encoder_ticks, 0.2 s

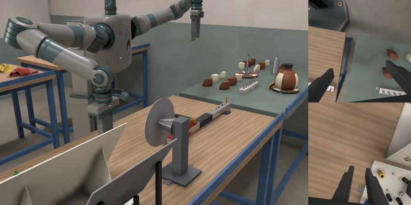R joints 47 107 -70 114 -88 65 19, 318 -642 108, 0 0 -100, -18 -98 0, 28. L joints 112 68 -83 120 -68 109 -123, 446 375 371, 0 0 -100, 0 100 0, 128. Torso joints 767. Base. Camera 830 -1605 648, -30 89 -33, 95 31 -1
2578,3265,1254,3347,1051,2793,2270,28,3324,2817,1105,3417,1276,3287,649,128,767,0,0,2048

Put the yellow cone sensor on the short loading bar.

2572,3300,1190,3270,1093,2731,1997,28,3323,2817,1104,3417,1275,3287,649,128,767,0,0,2048
